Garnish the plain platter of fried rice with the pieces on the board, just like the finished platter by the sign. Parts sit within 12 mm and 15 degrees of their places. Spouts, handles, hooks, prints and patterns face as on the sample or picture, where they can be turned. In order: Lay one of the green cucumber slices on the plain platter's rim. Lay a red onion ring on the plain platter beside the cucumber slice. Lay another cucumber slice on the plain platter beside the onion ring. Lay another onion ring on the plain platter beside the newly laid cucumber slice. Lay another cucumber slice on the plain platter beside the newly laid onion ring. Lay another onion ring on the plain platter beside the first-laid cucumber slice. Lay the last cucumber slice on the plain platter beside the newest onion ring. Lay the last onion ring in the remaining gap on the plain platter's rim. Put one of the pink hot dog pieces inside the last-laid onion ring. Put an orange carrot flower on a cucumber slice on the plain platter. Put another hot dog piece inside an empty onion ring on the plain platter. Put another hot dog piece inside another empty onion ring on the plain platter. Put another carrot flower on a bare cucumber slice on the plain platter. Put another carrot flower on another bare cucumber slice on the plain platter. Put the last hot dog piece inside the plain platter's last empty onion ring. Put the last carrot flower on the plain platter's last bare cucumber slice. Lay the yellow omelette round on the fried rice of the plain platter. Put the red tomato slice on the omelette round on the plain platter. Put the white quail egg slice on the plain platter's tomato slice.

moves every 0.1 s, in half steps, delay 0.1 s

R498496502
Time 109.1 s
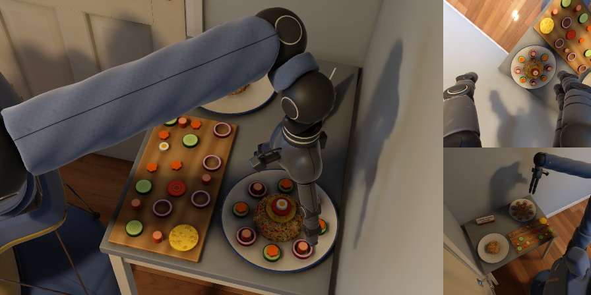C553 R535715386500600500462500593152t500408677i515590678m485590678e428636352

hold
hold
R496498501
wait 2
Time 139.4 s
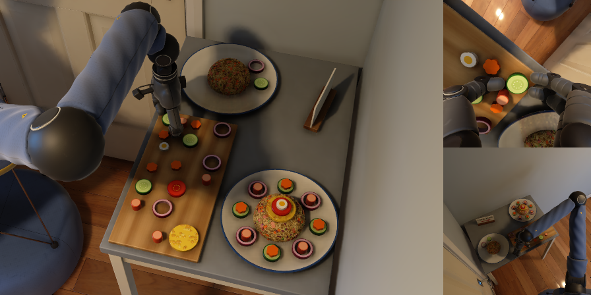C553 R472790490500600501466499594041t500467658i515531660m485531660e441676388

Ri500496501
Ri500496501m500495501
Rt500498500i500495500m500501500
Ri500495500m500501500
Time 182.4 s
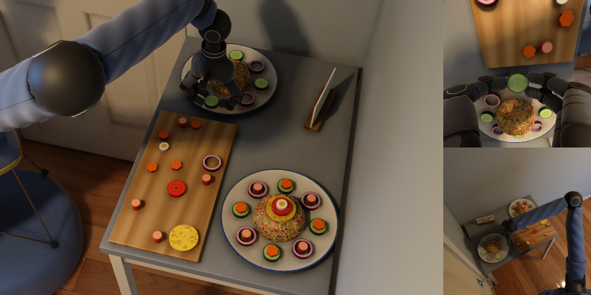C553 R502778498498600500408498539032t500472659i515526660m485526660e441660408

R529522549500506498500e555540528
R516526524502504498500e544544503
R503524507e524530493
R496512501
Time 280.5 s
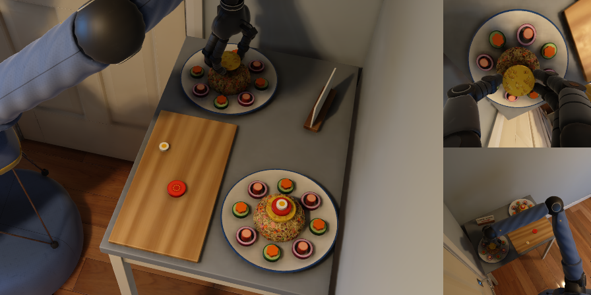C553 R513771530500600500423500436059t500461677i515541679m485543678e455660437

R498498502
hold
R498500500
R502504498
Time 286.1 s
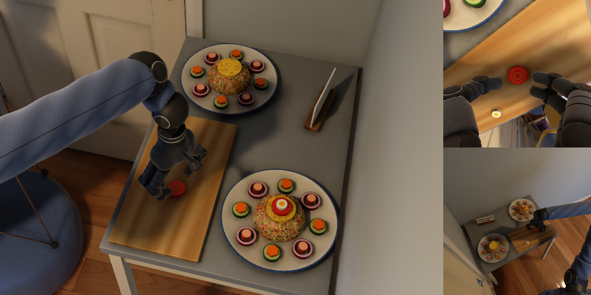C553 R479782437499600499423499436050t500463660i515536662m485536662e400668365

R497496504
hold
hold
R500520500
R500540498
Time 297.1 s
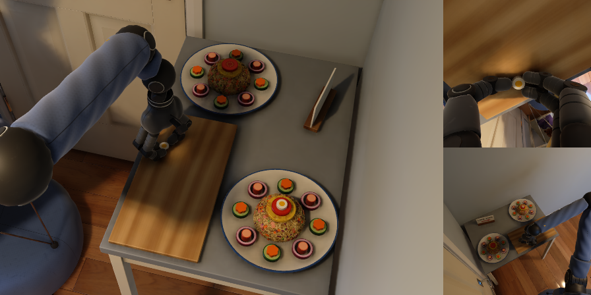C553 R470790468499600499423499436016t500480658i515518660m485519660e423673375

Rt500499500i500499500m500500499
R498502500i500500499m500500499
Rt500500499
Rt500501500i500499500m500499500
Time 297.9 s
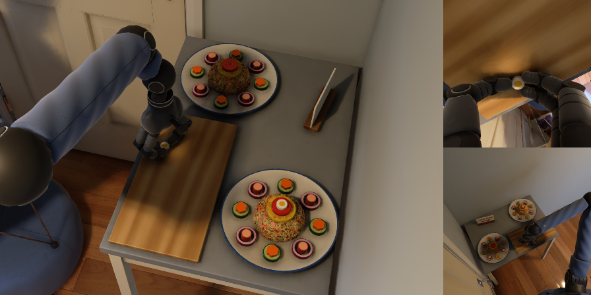C553 R470790468499600499423499436015t500480658i515517660m485517660e424673375

R507468516m500498500
R518458532
R534458554t500502500
R547460569t500502499
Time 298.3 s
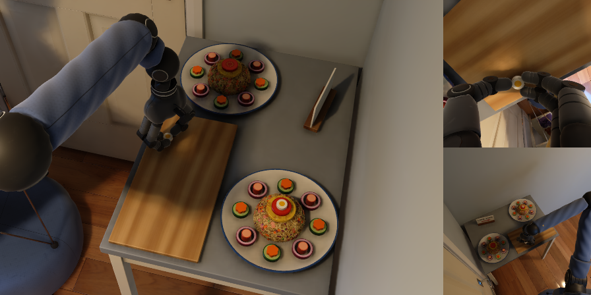C553 R475782475499600499423499436014t500480659i515517660m485516660e425666383

R553464578
R553468578
R553470580
R553472580e549494569
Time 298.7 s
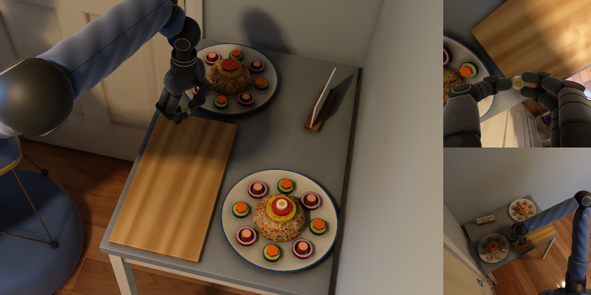C553 R485777490498600498423498436014t500480658i515517660m485516660e431658397

R553474580e558510563
R553476578e554508564
R555474581e558514565
R555476581e553512570
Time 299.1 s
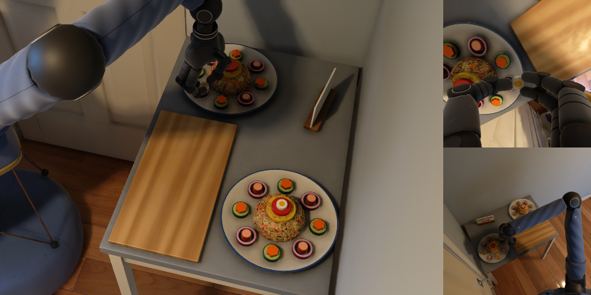C553 R497772507498600499423498436014t500480658i515517660m485516660e441657414

R555480581e538502581
R553478580e539508580
R545480569e544520562
R536486554e535518550
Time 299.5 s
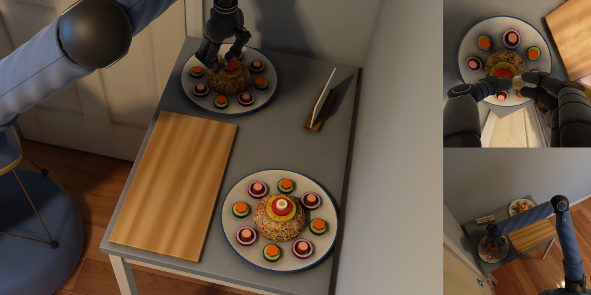C553 R511767526498600498423498436014t500480658i515517660m485516660e452658435

R518502530
R504514511
R498512500
hold
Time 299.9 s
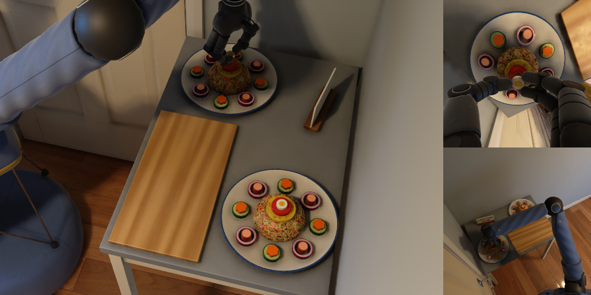C553 R513769530499600499423498436014t500480658i515517660m485516660e455660439

hold
R496496501
hold
hold
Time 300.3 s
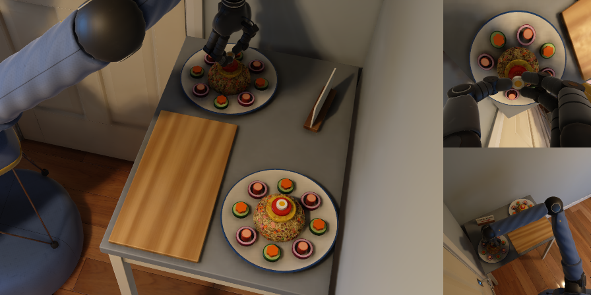C553 R513769530499600499423499436014t500480658i515517660m485516660e455660438

hold
R496498499
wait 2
R498496500
hold
R498504500
R496518499
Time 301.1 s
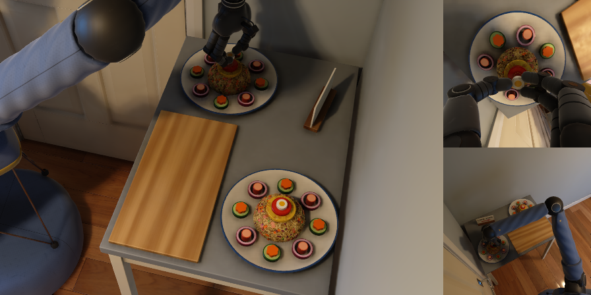C553 R513769530499600499423499436014t500480658i515517660m485516660e455660438

R496526499
R498524500
R498514502
R498504502
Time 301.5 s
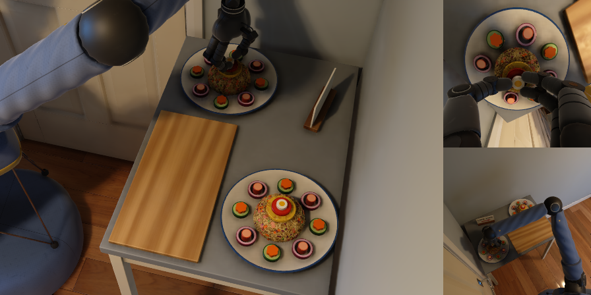C553 R513774530499600499423499436014t500480658i515517660m485516660e457662438

hold
hold
Rt500501500
R498496500t500500501i500499500m500499500
Rt500498500i500502500m500502500
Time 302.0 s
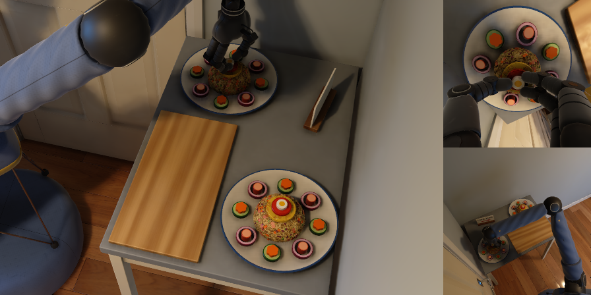C553 R513775530499600499423499436014t500480659i515517660m485516660e457662438

R496494499t500497499i500503500m500503500
R496484501t500496499i500505500m500505500
R496474499t500493500i500509500m500509500
R489464483t500488501i500514500m500514500
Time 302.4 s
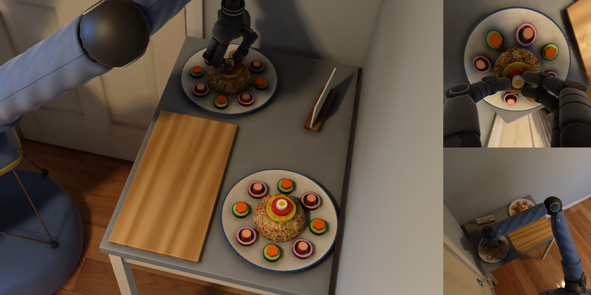C553 R513773530499600499423499436022t500476658i515521660m485520661e456661438

R481458461i500511500
R470456437t500494500e474496437
R462458419t500498500e470500420
R460464410e465502415
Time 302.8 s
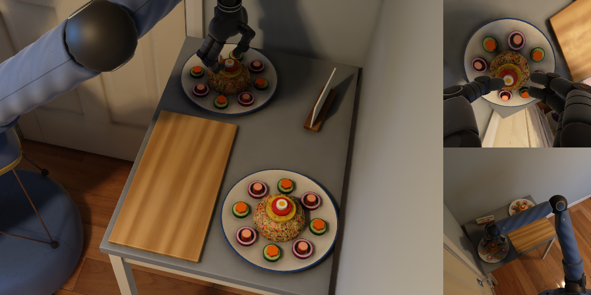C553 R510766522499600499423499436044t500466659i515532660m485532661e451659429

R460466410e462504417
R458468407e460510416
R456470405
R456474405
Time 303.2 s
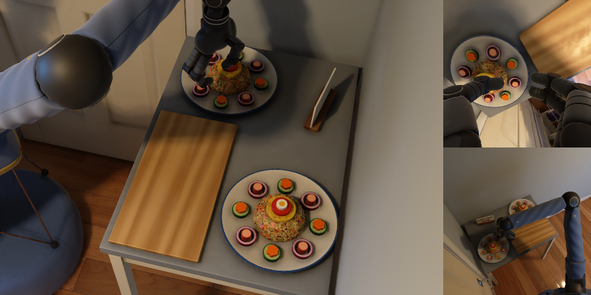C553 R501759500500600500423500436046t500465659i515533660m485533661e440661404

R458474407
R462476417e440490445
R466480426e419460469
R469480441e419452485
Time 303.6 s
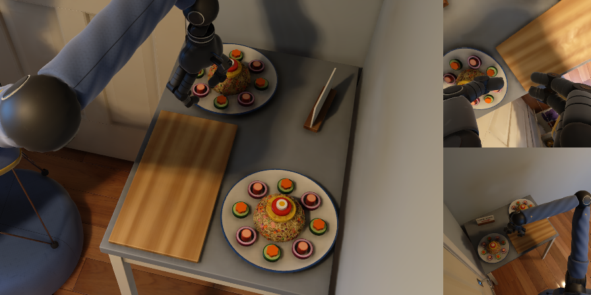C553 R494755482499600500423500436046t500465659i515533660m485533661e431662392

R475484454e437462491
R487490473e464478497
hold
R498500500
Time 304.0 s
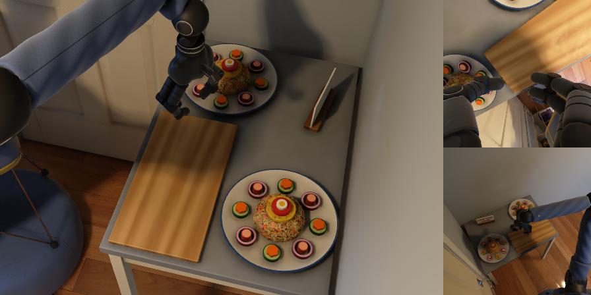C553 R489752472499600500423499436046t500465659i515533660m485533661e417654389

hold
hold
hold
hold
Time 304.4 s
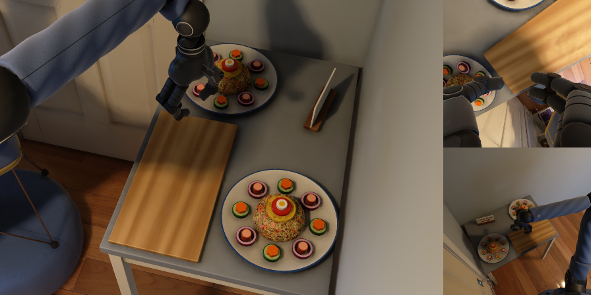C553 R489752472499600499423499436046t500465659i515533660m485533661e416654389

R498496502
hold
hold
hold
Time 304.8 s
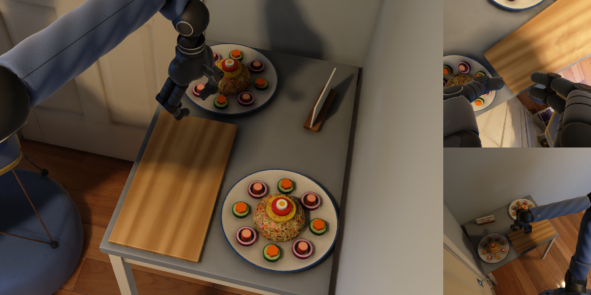C553 R489752472499600499423499436046t500465659i515533660m485533661e416654390

hold
hold
hold
hold
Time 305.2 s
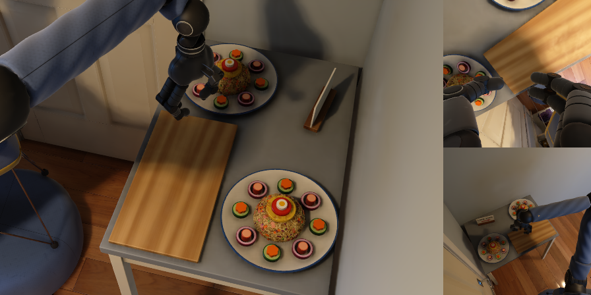C553 R489752472499600499423499436046t500465659i515533660m485533661e416654390

done
